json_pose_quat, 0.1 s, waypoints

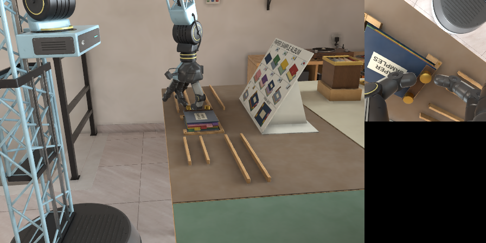R 547 -54 46, 0 0 -100, -57 82 0, 32, tips 0 -28 158, 30 125 157, 0 26 160, -30 125 157. Camera 526 -1330 448, -1 94 -34, 100 -1 -3
{"arm": {"position": [0.547, -0.054, 0.046], "rotation": [0.002, 0.298, -0.955, 0.001], "gripper": 0.032, "thumb": [0.000, -0.028, 0.158], "index": [0.030, 0.125, 0.157], "middle": [0.000, 0.026, 0.160], "ring": [-0.030, 0.125, 0.157]}}

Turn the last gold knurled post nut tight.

{"arm": {"position": [0.546, -0.055, 0.045], "rotation": [0.000, 0.488, -0.873, -0.002], "thumb": [0.000, -0.029, 0.158], "index": [0.030, 0.125, 0.156], "middle": [0.000, 0.028, 0.160]}}
